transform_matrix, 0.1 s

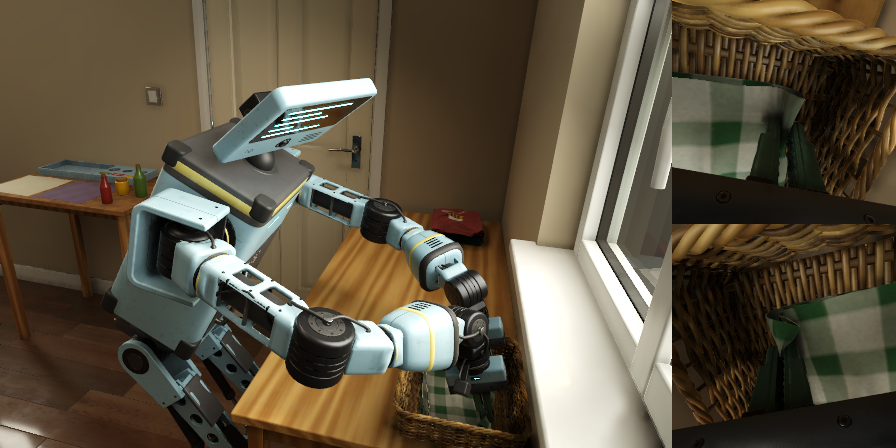R 664 -191 804, 34 -1 -94, -94 3 -34, 3. L 674 -48 805, 35 -2 -94, 94 -5 35, 9. Base. Camera 514 -1008 1508, -19 91 -37, 98 22 3
right matrix: -0.029 -0.941 0.337 0.664 -1.000 0.028 -0.008 -0.191 -0.002 -0.337 -0.941 0.804; gripper: 0.003
left matrix: 0.052 0.937 0.345 0.674 0.999 -0.049 -0.019 -0.048 -0.001 0.346 -0.938 0.805; gripper: 0.009
base: 0.000 0.000 0.000

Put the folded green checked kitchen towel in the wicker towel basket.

right matrix: -0.029 -0.941 0.338 0.662 -1.000 0.028 -0.008 -0.191 -0.002 -0.338 -0.941 0.804; gripper: 0.000
left matrix: 0.052 0.937 0.345 0.673 0.999 -0.048 -0.019 -0.048 -0.001 0.346 -0.938 0.805; gripper: 0.005
